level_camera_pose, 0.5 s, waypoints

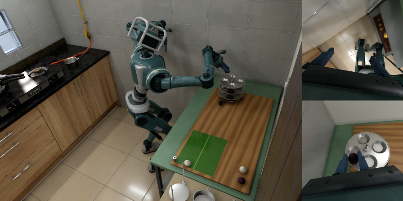R 456 919 1466, 68 71 -21, -29 0 -96, 29. L 4 876 1861, 0 100 0, 28 0 -96, 110. Base. Camera 1143, -7 61 79, 99 12 0
R614730617568571479471500404029 L501719715500600500528500404110 B500500500

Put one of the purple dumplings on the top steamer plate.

R621731614568571479471500404029
